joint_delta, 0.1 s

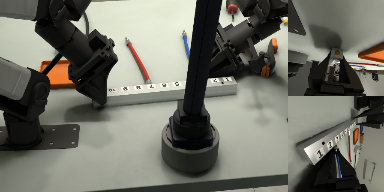R joints 26 7 147 -3 38 35, 230 -52 17, -7 84 -53, -6 53 85, 10. L joints 34 -45 160 38 61 -42, 164 164 17, 7 -63 -78, 99 11 0, 30. Camera -638 103 578, 82 -3 -58, -4 -100 -1

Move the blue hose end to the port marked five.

R518500493487515520490 L500500500500500500490
